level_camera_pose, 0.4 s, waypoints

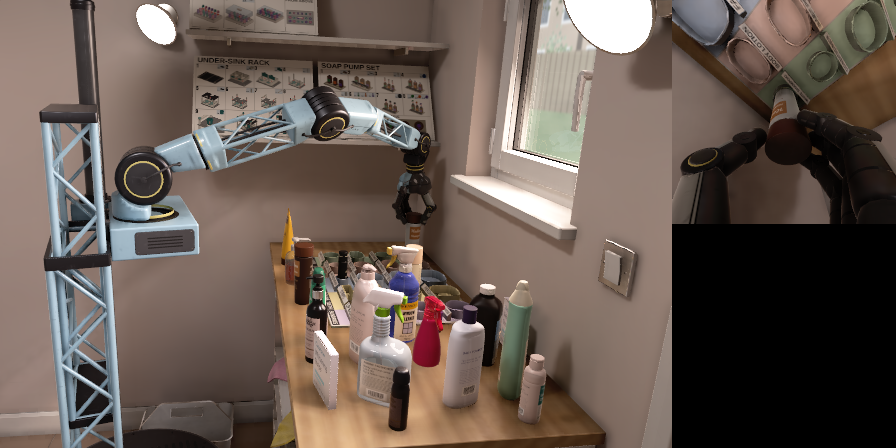R 304 468 1921, 10 98 17, -81 -2 59, 54, tips 0 -35 175, 30 25 176, 0 42 179, -30 29 177. Camera 644, 1 25 97, 100 -4 0
R576617730510598517419498559054t500500500i500500500m500500500r500500500

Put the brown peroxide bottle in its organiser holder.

R575614730510598518419497559086t500482501i500527502m500516499r500523501
